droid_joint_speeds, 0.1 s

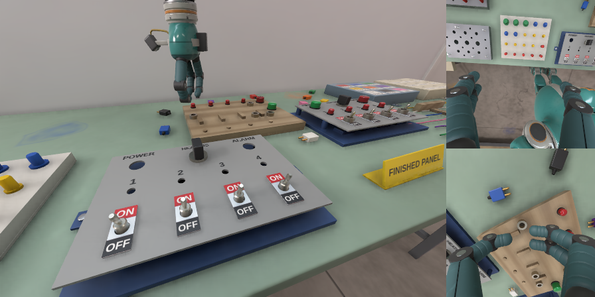R joints 95 30 -72 58 87 -89 71, 587 -72 70, 0 0 -100, 91 -41 1, 24, tips 0 -21 129, 12 20 130, -12 20 130. L joints 16 138 24 103 -37 99 -59, 306 315 391, 0 0 -100, 0 -100 0, 126, tips 0 75 145, 12 -74 147, -12 -74 147. Torso joints 471. Base. Head -18 33. Camera 193 -27 182, 80 -26 -55, -30 -95 0

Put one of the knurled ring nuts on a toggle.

[-0.07, -0.04, -0.02, -0.03, -0.04, 0.06, -0.01, 0.81, 0.000, 0.000, 0.000, 0.000, 0.000, 0.000, 0.000, 0.000, 0.000, 0.00, 0.00, 0.00, 0.00, 0.00, 0.00, 0.00, 0.00, 0.000, 0.000, 0.000, 0.000, 0.000, 0.000, 0.000, 0.000, 0.000, 0.000, 0.000, 0.000, 0.00, 0.00, 0.00]
